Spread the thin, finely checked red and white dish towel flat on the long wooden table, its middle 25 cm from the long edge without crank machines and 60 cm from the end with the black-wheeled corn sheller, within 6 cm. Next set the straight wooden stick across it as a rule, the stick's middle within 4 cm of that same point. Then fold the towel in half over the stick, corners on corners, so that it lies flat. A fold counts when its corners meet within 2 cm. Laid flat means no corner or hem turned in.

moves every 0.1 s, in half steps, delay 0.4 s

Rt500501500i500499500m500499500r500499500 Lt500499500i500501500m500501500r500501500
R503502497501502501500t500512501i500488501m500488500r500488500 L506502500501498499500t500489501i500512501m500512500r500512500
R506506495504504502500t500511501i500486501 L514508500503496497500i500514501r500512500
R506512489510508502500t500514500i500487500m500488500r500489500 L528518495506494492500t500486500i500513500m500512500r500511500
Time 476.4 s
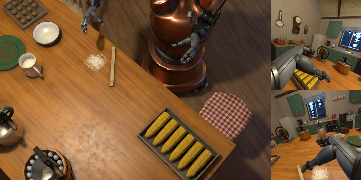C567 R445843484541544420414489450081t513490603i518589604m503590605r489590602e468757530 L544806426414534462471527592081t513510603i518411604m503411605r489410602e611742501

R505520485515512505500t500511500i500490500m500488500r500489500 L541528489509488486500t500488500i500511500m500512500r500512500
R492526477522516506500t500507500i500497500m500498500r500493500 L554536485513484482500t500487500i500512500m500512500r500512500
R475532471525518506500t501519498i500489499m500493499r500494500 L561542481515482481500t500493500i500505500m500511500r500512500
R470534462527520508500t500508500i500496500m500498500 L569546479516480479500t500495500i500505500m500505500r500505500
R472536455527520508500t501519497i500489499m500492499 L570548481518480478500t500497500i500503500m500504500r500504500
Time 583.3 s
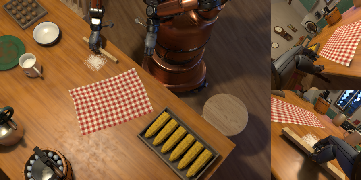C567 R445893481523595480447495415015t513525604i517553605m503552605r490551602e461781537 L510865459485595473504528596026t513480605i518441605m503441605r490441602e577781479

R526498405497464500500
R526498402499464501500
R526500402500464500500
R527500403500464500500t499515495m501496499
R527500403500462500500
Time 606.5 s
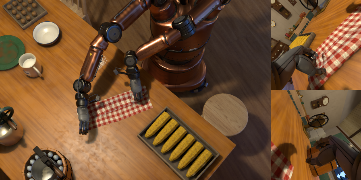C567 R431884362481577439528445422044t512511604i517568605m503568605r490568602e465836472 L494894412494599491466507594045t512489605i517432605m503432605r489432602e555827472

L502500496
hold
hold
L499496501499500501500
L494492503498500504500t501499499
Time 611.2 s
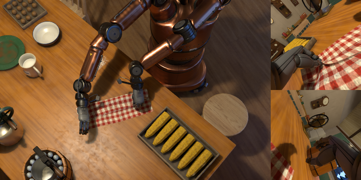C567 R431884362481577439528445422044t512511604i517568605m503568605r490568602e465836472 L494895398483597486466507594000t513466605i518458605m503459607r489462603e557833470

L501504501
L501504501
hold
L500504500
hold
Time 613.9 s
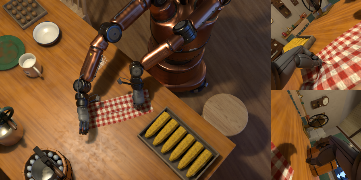C567 R431884362481577439528445422044t512511604i517568605m503568605r490568602e465836472 L495897398483597486466507594000t512465605i517459605m503459607r489462603e557833470

L517488489490500501500
L520488489490500501500
L522490491490502501500
L520490489489502502500
L517490492491500503500
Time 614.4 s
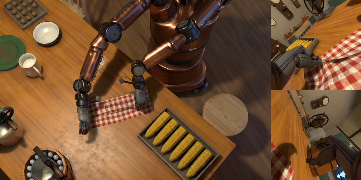C567 R431884362481577439528445422044t512511604i517568605m503568605r490568602e465836472 L498893396483597481466512593000t512465605i517459605m503459607r489462603e561827467

L511494495496500501500
L506496497497500500500
hold
hold
hold
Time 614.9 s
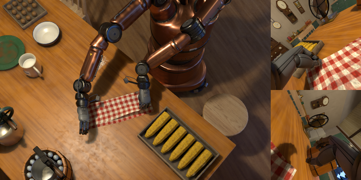C567 R431884362481577439528445422044t512511604i517568605m503568605r490568602e465836472 L503890393481594473466520592000t512465605i517459605m503459607r489462603e566822465

hold
hold
hold
hold
hold
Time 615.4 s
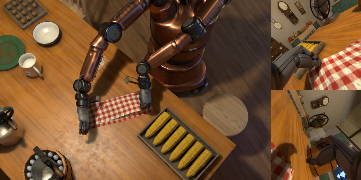C567 R431884362481577439528445422044t512511604i517568605m503568605r490568602e465836472 L503890393481594472466521592000t512465605i517459605m503459607r489462603e566822465

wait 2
R497496506501502499500 L501500499
R491492511503504497500 L501502499
R485488522504508496500 L501506499501500499500
R481484529506510495500 L503510497503500497500
R475478537509514495500e471456536 L504512496504500499500
R473476542510516493500 L504512496504498499500
R472478546510516493500 L503512497503498497500
R472480546510516493500 L501512499503500497500
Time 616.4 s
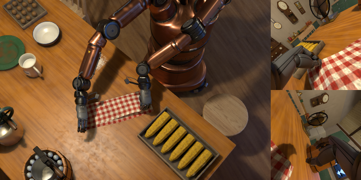C567 R428882366480579442522446419044t512511604i517568605m503568605r490568602e461830476 L504892392482595473467520592000t512465605i517459605m503459607r489462603e565823465

R470482544509516492500 L502510496503500497500
R470486542509514492500 L503510497504500499500
R472490540509514492500 L501510499504500499500
R472490540506514492500 L503506497
R470490542506514492500 L501506499501500499500
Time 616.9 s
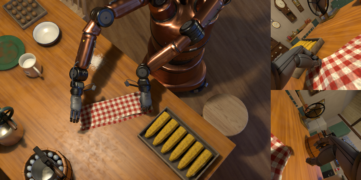C567 R420876378477585453506453412044t512511604i517568605m503568605r490568602e456818486 L504895391485596476466518592000t512465605i517459605m503459607r489462603e564827465

R469490540506514492500 L501508499503500497500
R475490535506512492500 L501508499
R479494530506510495500 L501504499503498500500
R485496522504508496500 L500502500
R491496514503506497500 L500502500
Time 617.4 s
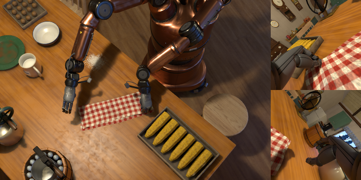C567 R412874390479590461491459409044t512511604i517568605m503568605r490568602e456810490 L505898391486597479467515593000t512465605i517459605m503459607r489462603e563830465

R497496506
hold
hold
hold
hold
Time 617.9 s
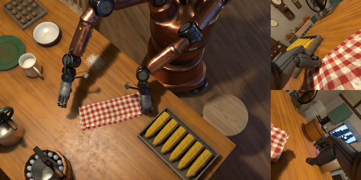C567 R409873395480592466483462409044t512511604i517568605m503568605r490568602e457806491 L505899391486597480466514593000t512465605i517459605m503459607r489462603e563831465

hold
R503500500
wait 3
Lt501490496i500504498m500503497r500498500
L500500500501500499500t501500499i501494501m500495499r499490501
L501500499t500512500i500486501m500487500r500483500
L501500499t500517500i501484501m501485500r500483500
L502500496t499516500i500487500m501487499
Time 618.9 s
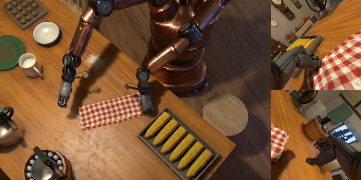C567 R409873395480592466484462409044t512511604i517568605m503568605r490568602e457806491 L505899391486597480466514593000t512465605i517459605m503459607r489462603e563831465

L502500496t500508499i500493499m500492499r500493499
Lt500503500
L502500496
L502500496
L502500496
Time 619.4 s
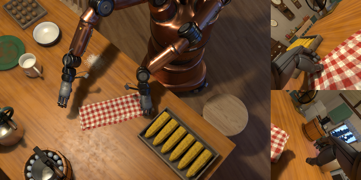C567 R409873395480592466484462409044t512511604i517568605m503568605r490568602e457806491 L505899390487597481466514593025t512480605i518442606m504443605r489443603e562833466

L502498496
hold
hold
L501500499499502499500
hold
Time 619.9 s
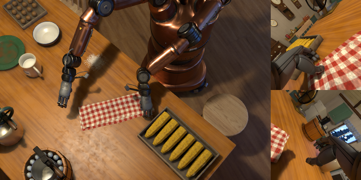C567 R409873395480592466484462409044t512511604i517568605m503568605r490568602e457806491 L505899389487597481466514593029t513481605i518440605m503440605r489440602e562834466

L500498500500500500500
hold
hold
L501490501
L501478501499500499500
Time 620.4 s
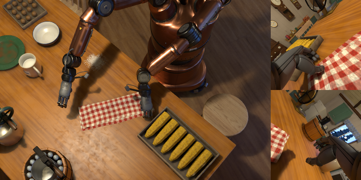C567 R409873395480592466484462409044t512511604i517568605m503568605r490568602e457806491 L506899388487597481467514593029t513481605i518440605m503440605r489440602e562834466

L503460503497500500500
L504444507494502500500
L512434510493504498500
L522430515493508498500
L536432521490512498500
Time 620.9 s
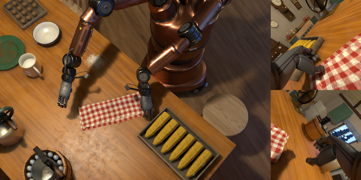C567 R409873395480592466484462409044t512511604i517568605m503568605r490568602e457806491 L506894389487597480467515593029t513481605i518440605m503440605r489440602e563830465

L547438527489516500500
L559448530490518498500
L563458534489520497500
L568468535490520495500
R500498500 L571476535495520494500
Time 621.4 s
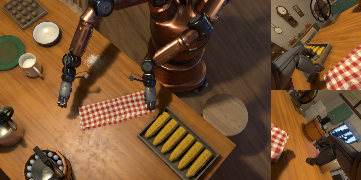C567 R409873395480592466484462409044t512511604i517568605m503568605r490568602e457806491 L513876393486595472475524594029t513481605i518440605m503440605r489440602e576807463

L575482533497520494500
L575488533497520494500
L567490530497518494500
L557492526499514496500
L542494518497510497500
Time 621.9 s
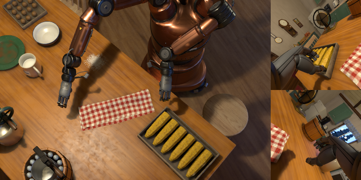C567 R409873395480592466484462409044t512511604i517568605m503568605r490568602e457806491 L532868402484593468494532595029t513481605i518440605m503440605r489440602e595788466

L527496511499506499500
L513498505
hold
hold
L500498500
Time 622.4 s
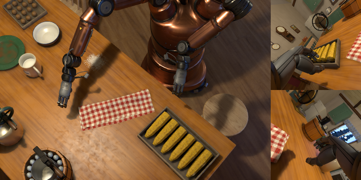C567 R409873395480592466484462409044t512511604i517568605m503568605r490568602e457806491 L546866408483593467507534594029t513481605i518440605m503440605r489440602e608781470

hold
hold
hold
hold
hold
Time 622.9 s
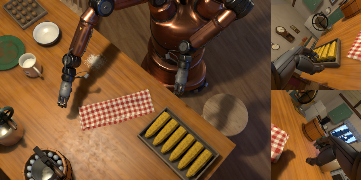C567 R409873395480592466484462409044t512511604i517568605m503568605r490568602e457806491 L546866408483593467507534594029t513481605i518440605m503440605r489440602e608781470

hold
hold
hold
hold
hold
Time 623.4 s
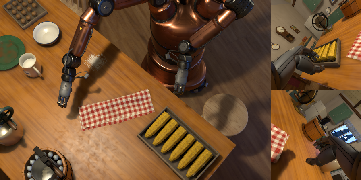C567 R409873395480592466484462409044t512511604i517568605m503568605r490568602e457806491 L546866408483593467507534594029t513481605i518440605m503440605r489440602e608781470

done
